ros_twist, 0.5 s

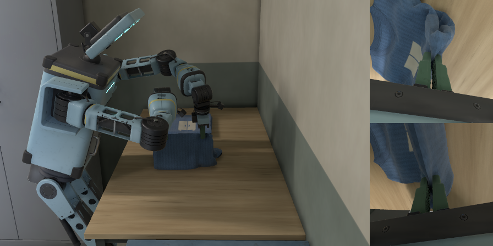R 367 21 166, 0 24 -97, 0 -97 -24, 6. L 531 23 169, 0 23 -97, 10 -97 -23, 5. Base. Camera 529 -1630 831, -4 94 -34, 100 3 -3

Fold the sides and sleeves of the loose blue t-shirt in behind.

right_twist: {linear: {x: 0.001, y: -0.063, z: -0.063}, angular: {x: -0.11, y: 0.01, z: 0.00}}
right_gripper: {position: 0.004}
left_twist: {linear: {x: -0.001, y: -0.061, z: -0.063}, angular: {x: -0.11, y: 0.01, z: -0.02}}
left_gripper: {position: 0.003}
cmd_vel: {linear: {x: 0.000, y: 0.000}, angular: {z: 0.000}}
